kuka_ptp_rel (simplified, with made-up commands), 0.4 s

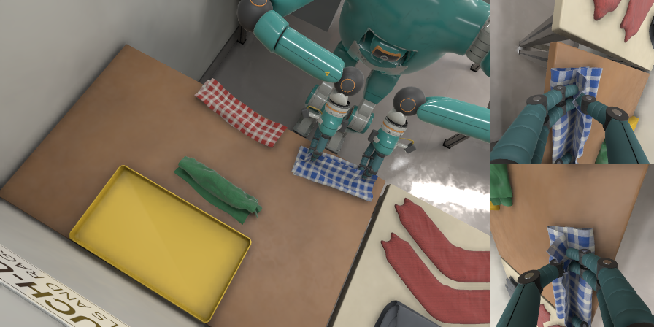R joints 119 54 -78 116 59 -79 -97, 571 -37 826, 56 11 -82, -81 -14 -57, 0, tips 0 -8 145, 12 -1 145, -12 1 146. L joints 129 61 -92 125 -118 84 107, 544 117 827, 57 11 -81, 80 15 58, 0, tips 0 10 144, 12 1 145, -12 2 145. Torso joints 311. Base. Camera 974 -109 1669, -31 -10 -95, -49 87 7

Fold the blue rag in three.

R: PTP_REL {A1 0.63, A2 -0.36, A3 0.93, A4 -3.30, A5 6.49, A6 -0.10, A7 -4.32}
R: SET_thumb({thumb_x 0.0, thumb_y -5.7, thumb_z 3.9})
R: SET_index({index_x 0.0, index_y 6.0, index_z 3.1})
R: SET_middle({middle_x 0.0, middle_y 6.7, middle_z 3.8})
L: PTP_REL {A1 -0.05, A2 0.58, A3 1.40, A4 -2.25, A5 5.40, A6 -1.43, A7 -3.56}
L: GRIP(0.3)
L: SET_thumb({thumb_x 0.0, thumb_y 6.6, thumb_z 4.7})
L: SET_index({index_x 0.0, index_y -5.7, index_z 2.7})
L: SET_middle({middle_x 0.0, middle_y -7.4, middle_z 3.5})
